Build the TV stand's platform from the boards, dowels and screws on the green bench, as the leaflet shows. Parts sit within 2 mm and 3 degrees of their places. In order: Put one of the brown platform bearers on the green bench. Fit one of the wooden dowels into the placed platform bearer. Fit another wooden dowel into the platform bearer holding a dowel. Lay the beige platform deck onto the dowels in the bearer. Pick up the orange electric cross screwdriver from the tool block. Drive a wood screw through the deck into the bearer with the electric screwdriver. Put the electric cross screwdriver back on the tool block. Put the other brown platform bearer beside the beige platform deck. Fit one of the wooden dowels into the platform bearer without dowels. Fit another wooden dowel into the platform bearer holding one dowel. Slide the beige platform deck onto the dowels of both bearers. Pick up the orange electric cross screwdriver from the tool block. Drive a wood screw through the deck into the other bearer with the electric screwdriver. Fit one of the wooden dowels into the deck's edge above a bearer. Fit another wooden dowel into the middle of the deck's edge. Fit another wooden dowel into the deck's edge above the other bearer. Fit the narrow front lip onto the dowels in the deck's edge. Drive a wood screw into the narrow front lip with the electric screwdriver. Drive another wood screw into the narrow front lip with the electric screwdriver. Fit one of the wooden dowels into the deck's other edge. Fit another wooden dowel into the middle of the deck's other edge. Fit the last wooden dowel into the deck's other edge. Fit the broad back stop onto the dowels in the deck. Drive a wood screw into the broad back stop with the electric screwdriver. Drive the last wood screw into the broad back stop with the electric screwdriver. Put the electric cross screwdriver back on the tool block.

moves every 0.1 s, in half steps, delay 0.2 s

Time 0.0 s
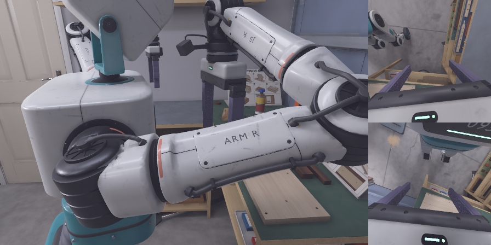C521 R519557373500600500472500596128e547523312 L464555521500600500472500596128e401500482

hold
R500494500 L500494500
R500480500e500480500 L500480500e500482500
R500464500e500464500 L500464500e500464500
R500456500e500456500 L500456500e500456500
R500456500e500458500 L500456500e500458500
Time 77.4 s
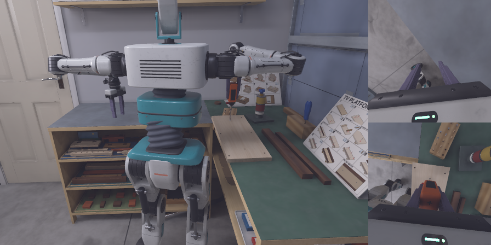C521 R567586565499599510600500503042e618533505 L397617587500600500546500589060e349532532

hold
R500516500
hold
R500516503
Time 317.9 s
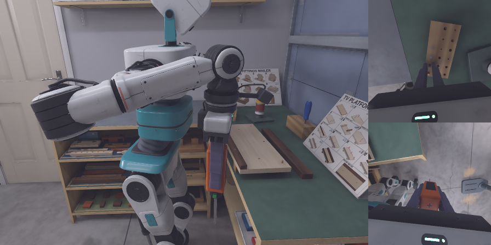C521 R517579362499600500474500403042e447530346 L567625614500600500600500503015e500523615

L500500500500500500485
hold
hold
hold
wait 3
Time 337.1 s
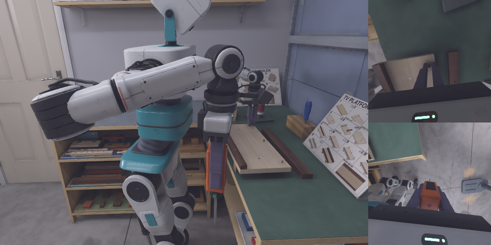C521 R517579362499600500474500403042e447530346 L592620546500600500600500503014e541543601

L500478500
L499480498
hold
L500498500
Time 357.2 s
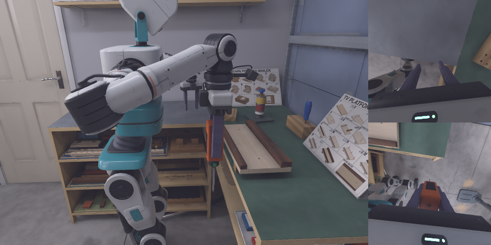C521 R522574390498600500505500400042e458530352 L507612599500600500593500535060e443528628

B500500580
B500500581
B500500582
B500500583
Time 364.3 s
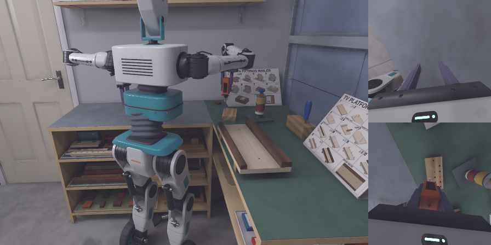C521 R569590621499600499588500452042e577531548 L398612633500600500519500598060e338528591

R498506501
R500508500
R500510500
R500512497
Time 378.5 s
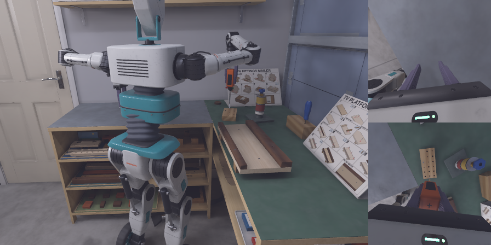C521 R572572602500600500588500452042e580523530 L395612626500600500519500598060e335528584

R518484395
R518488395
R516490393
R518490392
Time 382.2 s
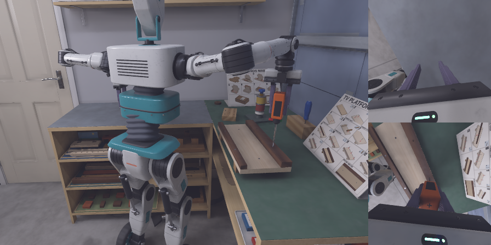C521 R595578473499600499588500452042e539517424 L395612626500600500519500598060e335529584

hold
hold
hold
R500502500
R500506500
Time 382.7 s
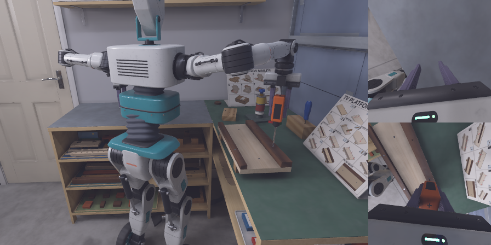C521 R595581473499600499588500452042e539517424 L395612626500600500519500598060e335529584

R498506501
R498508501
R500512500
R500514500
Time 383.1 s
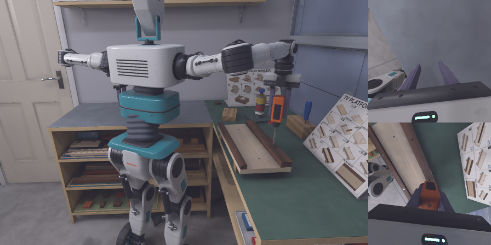C521 R595581473500600499588499452042e539517424 L395612626500600500519500598060e335528584

R500516500
R500518500
hold
R500518500
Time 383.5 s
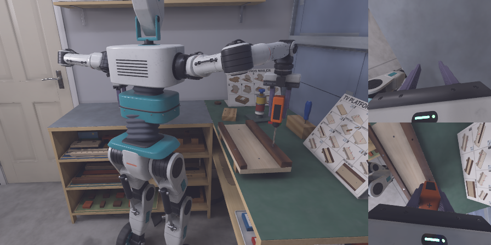C521 R595581473500600499588499452042e539517424 L394612626500600500519500598060e335528584

hold
R500518500
hold
hold
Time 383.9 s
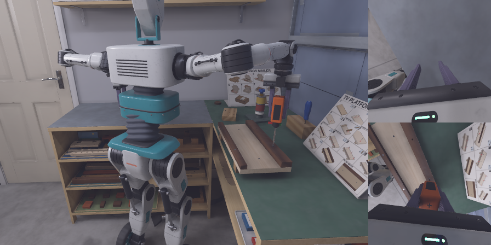C521 R595582473500600498588499452042e539517424 L394612626500600500519500598060e335529584

R500518500
hold
hold
hold
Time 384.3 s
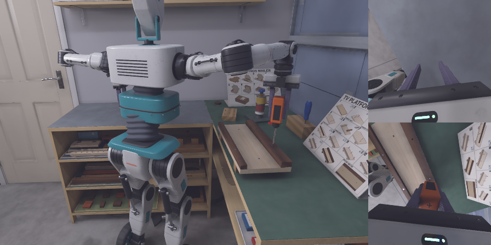C521 R595582473500600498588499452042e539517424 L394612626500600500519500598060e335529584

R500516500
hold
R500516500
hold
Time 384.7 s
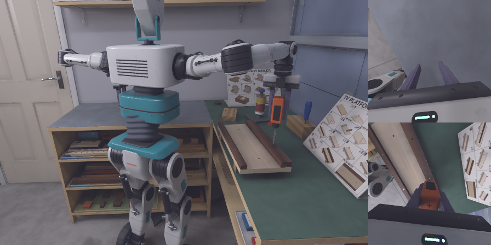C521 R595582473500600498588499452042e539518424 L394612626500600500519500598060e335529584

R500516500
hold
R500516500
hold
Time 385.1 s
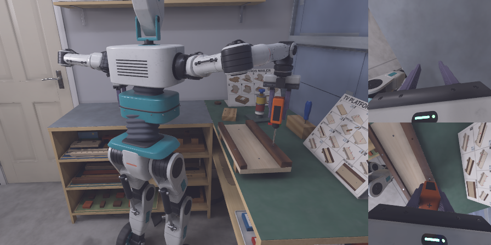C521 R595583473500600498588499452042e539518424 L394612626500600500519500598060e335529584

hold
R500516500
hold
hold
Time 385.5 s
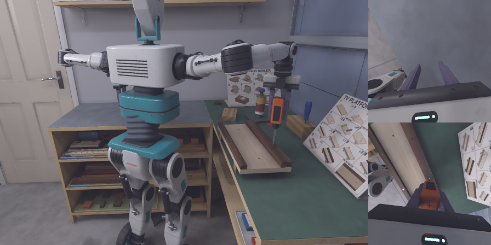C521 R595583473500600498588499452042e539518424 L394612626500600500519500598060e335529584

R500516500
hold
R500516500
hold
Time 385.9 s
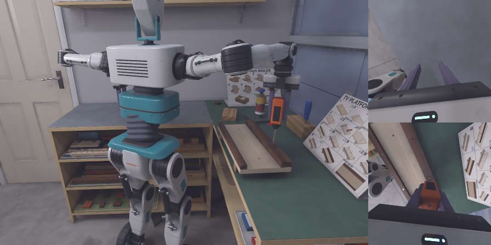C521 R595583473500600498588499452042e539518424 L394612626500600500519500598060e335528584

R500516500
hold
R500516500
hold
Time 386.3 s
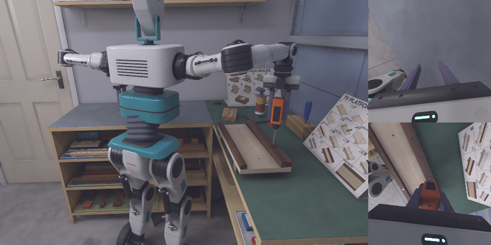C521 R595583473500600498588499452042e539518424 L394612626500600500519500598060e335528584

R500518500
hold
hold
hold
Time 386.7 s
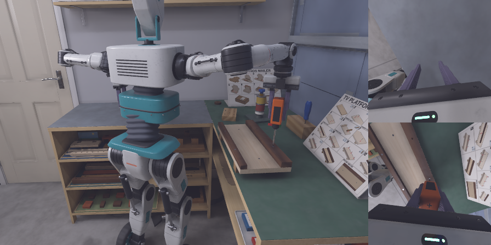C521 R595583473500600498588499453042e539518424 L394612626500600500519500598060e335528584

hold
R502518499
hold
R500520500
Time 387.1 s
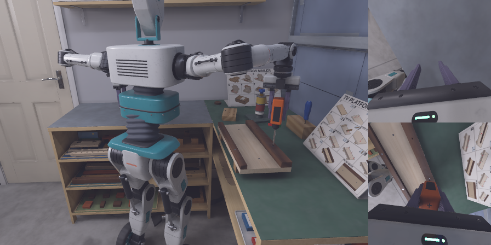C521 R595583473500600498588499453042e539518424 L394612626500600500519500598060e335528584

hold
hold
hold
hold
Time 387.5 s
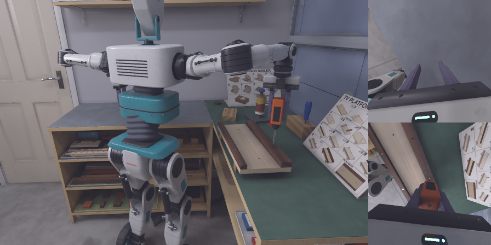C521 R595583473500600498588499453042e539518424 L394612626500600500519500598060e335528584

hold
hold
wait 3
R502508499
R501492502e503506500
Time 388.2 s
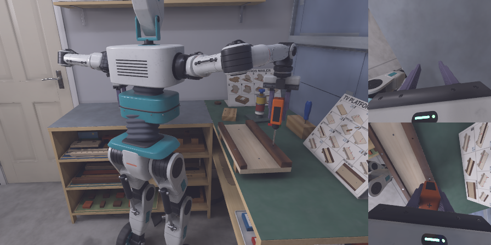C521 R595583473500600498589499453042e539518424 L394612626500600500519500598060e335529584

R500474506
R497460518
R491468550
R487484585
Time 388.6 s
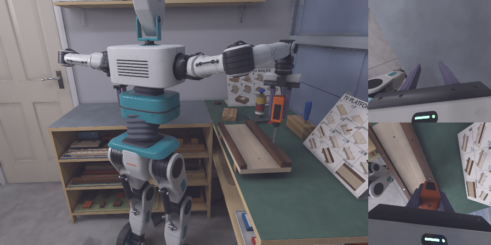C521 R595580473499600499588500452042e540518424 L395612626500600500519500598060e335529584

R484492604
R482492608e576510543
R482492608
R484494607
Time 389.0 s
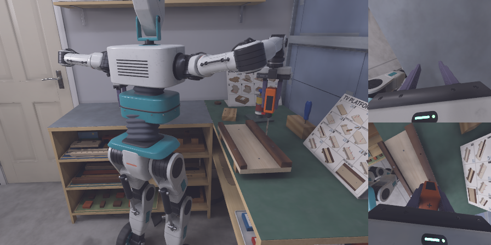C521 R592576492499600498588500452042e550516429 L395612626500600500519500598060e335529584

R484496607
R484494607
R483494609
R483496609
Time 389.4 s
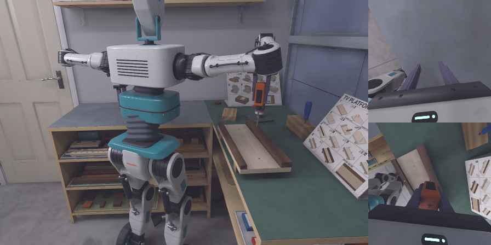C521 R588575515499600498588500452042e568521443 L395612626500600500519500598060e335528584

R482498608
R482498608
R482498608e533536622
R482500608e521508614
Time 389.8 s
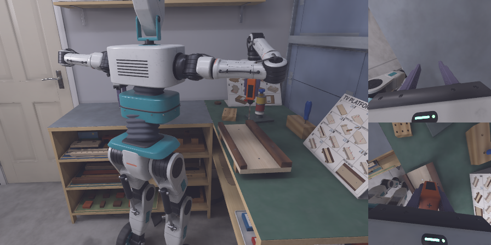C521 R584575539499600498588500452042e584532466 L395612626500600500519500598060e335528584

R482500608e512488603
R482502608e504482597
R483504609e499472593
R482508608e492462589 Le500504500
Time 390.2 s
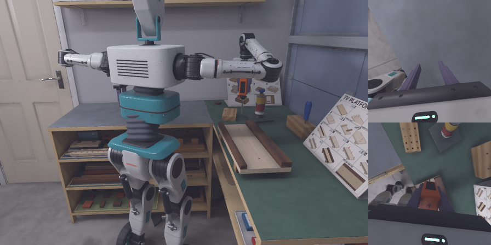C521 R580575563499600498587500452042e589536492 L395612626500600500519500598060e335529584

R484510607e483468591
R484512607e478482588
R484516607
R484520607
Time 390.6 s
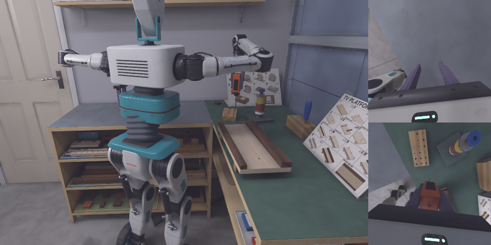C521 R577577586499600498587499452042e587530513 L395612626500600500519500598060e335529584

R485524605
R485524605
R487524601
R487522593
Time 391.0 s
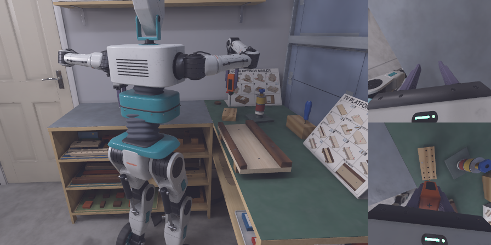C521 R573581609499600497587500452042e578529534 L395612626500600500519500598060e335528584

R490518572
R495512546
R501504523
hold
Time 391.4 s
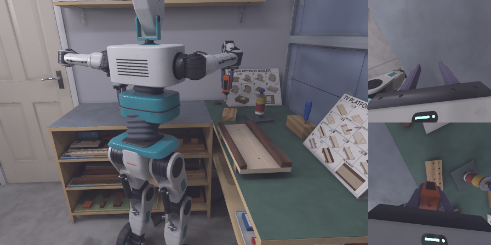C521 R570586627499600498588500452042e563528553 L395612627500600500519500598060e335528584

hold
hold
hold
hold
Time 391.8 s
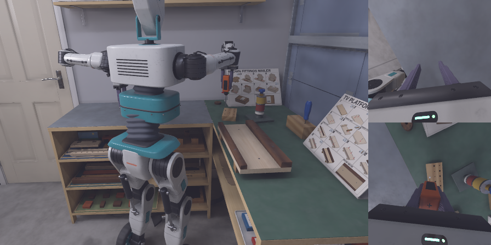C521 R570586628499600499588500452042e560528555 L395612626500600500519500598060e335528584

R500498500
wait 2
R503510503
R504520505
R503522503
R501514502
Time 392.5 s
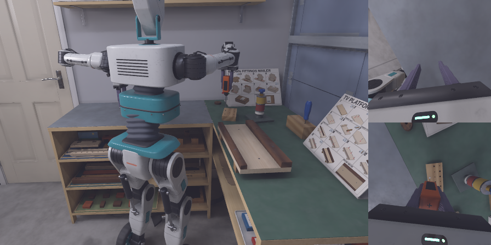C521 R570588629499600499588500452042e560529556 L395612626500600500519500598060e335528584

R500510500
R500508500
R500508500
R502510499
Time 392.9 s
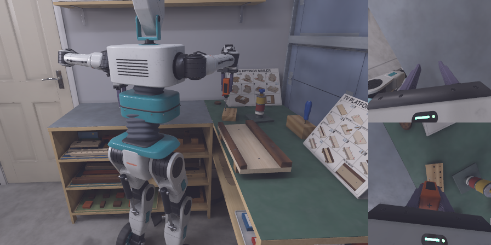C521 R571592629499600499588500452042e559531556 L395612626500600500519500598060e335528584

hold
R502512499
hold
hold
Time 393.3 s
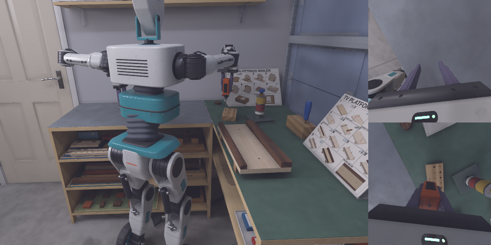C521 R571592629499600499588500452042e559531556 L395612626500600500519500598060e335528584

hold
hold
hold
R502496499
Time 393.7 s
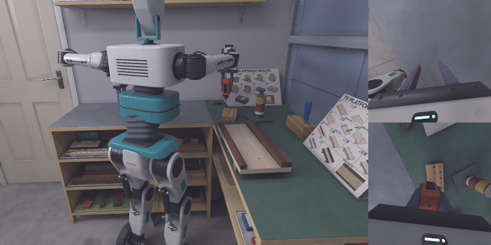C521 R571592629500600499588500452042e559531556 L395612626500600500519500598060e335528584

R500484500
R498470501
R497462500
R500462500
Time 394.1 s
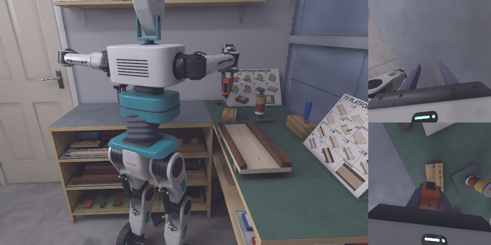C521 R571591629499600499588500452042e559530556 L395612627500600500519500598060e335529584

R502464499
R500454494
R503442485
R508450457
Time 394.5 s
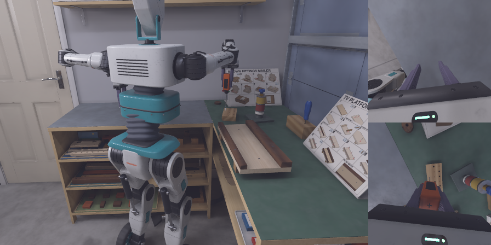C521 R571583629499600499588500452042e558527556 L395612626500600500519500598060e335528584

R515464426
R520474404
R520474398e571492405
R518476395e560480401
